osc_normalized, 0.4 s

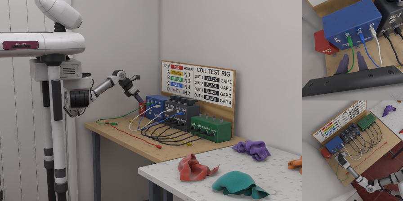R 736 467 138, 64 7 -76, 7 -100 -3, 26. Base. Camera -157 -1826 617, 38 90 -19, 92 -39 0

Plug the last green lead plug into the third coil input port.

[-0.527, -0.036, -0.157, 0.074, -0.010, -0.280, 0.53, 0.000, 0.000, 0.000]
